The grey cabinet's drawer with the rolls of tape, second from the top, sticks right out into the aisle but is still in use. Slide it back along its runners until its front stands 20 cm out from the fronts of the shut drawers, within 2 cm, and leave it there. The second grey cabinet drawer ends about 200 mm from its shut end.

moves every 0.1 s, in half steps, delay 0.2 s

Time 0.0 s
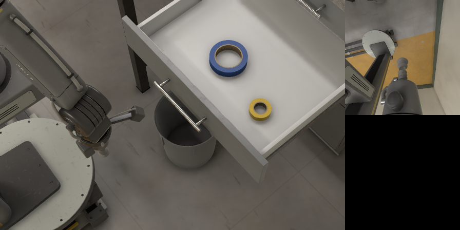C564 R455762356500600500561500421040e403653394

hold
R500502503
R500510508504502501500
R503522520513504504500
R505536532521508507500
R506548545530512507500
R510556559537514508500e546534469
R513564573544516509500e556544468
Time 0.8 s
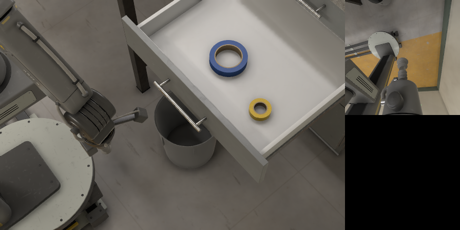C564 R456767361497600509558509419040e406655391

R516568585551520510500e560554458
R521566593557526507500e560562452
R527562599561530506500e559572451
R533558598562534505500e556584451
R540552594564538503500e551594450
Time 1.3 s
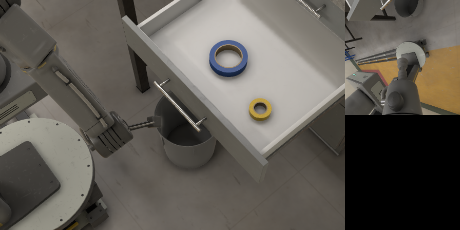C564 R459784382495586551541549423040e422668381

R547546587565542502500e546600452
R551544574561546500500e539604457
R552542558557550499500e530606460
R550540543551552499500e522604466
R546540530544552498500e515600473
